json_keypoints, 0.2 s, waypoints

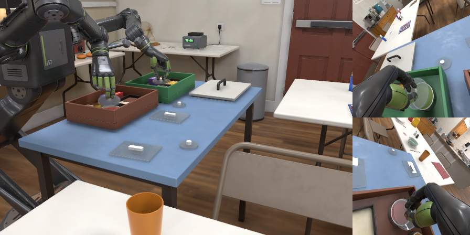R 379 -113 103, 0 -1 -100, 54 -84 1, 5, tips 15 37 124, 24 54 125, 6 58 125, -10 41 61, -21 40 56. L 471 216 99, 1 0 -100, -95 -31 -1, 6, tips 15 -39 124, 23 -61 125, 5 -60 125, -10 -43 56, -22 -42 51. Base. Camera 888 -1142 417, -23 91 -34, 97 24 -1
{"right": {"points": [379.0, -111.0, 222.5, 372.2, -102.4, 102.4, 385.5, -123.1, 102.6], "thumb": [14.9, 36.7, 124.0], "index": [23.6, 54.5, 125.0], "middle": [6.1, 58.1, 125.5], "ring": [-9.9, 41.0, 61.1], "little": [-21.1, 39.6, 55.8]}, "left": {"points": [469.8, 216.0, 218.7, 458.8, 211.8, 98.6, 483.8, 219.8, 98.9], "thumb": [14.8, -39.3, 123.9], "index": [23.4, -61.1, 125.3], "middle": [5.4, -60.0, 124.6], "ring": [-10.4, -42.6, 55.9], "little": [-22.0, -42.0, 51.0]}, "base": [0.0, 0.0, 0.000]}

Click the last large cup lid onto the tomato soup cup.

{"right": {"points": [379.6, -111.1, 222.2, 374.0, -104.4, 102.1, 384.8, -121.3, 102.3], "thumb": [14.9, 47.7, 119.9], "index": [23.1, 50.5, 123.7], "middle": [5.4, 48.5, 120.9], "ring": [-9.9, 42.2, 57.7], "little": [-21.1, 40.5, 53.8]}, "left": {"points": [470.6, 214.6, 218.4, 462.5, 211.4, 98.3, 481.6, 217.5, 98.5], "thumb": [16.8, -58.7, 116.0], "index": [22.6, -51.6, 122.0], "middle": [5.3, -51.3, 120.8], "ring": [-10.6, -42.8, 55.6], "little": [-21.4, -41.0, 51.7]}, "base": [-0.1, 0.2, 0.000]}
